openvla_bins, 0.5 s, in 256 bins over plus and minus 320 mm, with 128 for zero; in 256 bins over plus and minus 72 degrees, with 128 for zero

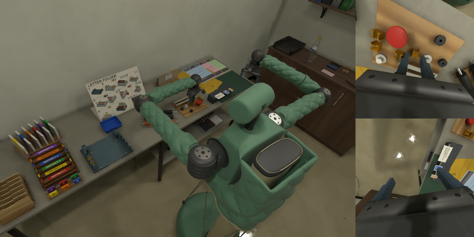R 530 -285 1640, -9 69 72, -92 -33 20, 110. L 116 -149 1797, -9 69 72, -67 49 -55, 29. Base. Camera 2052, 9 -68 -72

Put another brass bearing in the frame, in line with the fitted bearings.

128 128 128 128 128 128 255 127 128 128 128 128 128 68 128 128 128
